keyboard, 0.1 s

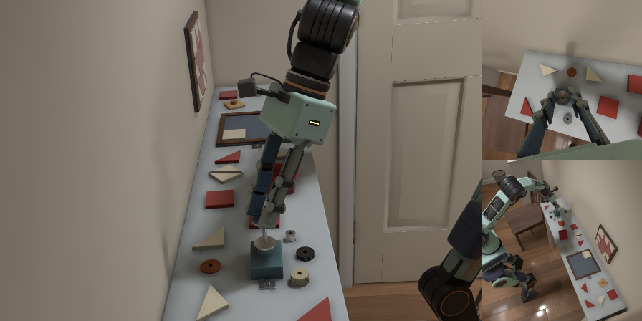R -1 411 664, -38 90 -19, -42 1 91, 33. Base. Camera 518, -4 44 90, 100 8 0

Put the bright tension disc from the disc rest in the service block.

> f1 x4
